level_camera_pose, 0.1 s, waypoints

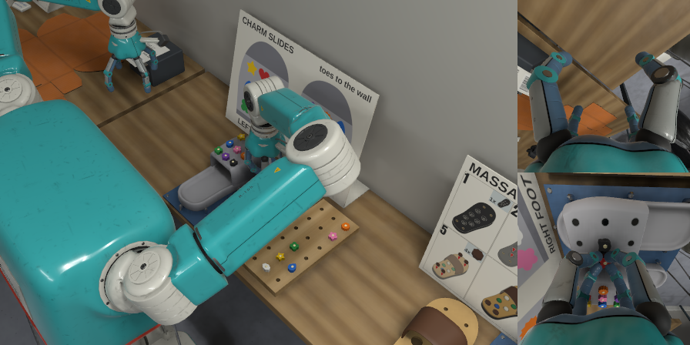R 6 986 935, 0 100 1, -100 0 4, 10, tips 0 -12 122, 11 0 122, 0 11 122, -12 0 122. L -312 918 1187, 0 100 0, 67 0 -75, 109, tips 0 61 123, 61 0 123, 0 -61 123, -61 0 123. Base. Camera 1075, -1 73 69, 100 1 0
R502746484500600501400500504010t500500500i500500500m500500500r500500500 L422729547500600500567500425109t500500500i500500500m500500500r500500500 B500500500

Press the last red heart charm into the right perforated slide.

R502746484500600500400500504000t500519488i473500481m500471480r526501483 L422729547499600500566500425108t500501500 B500500499
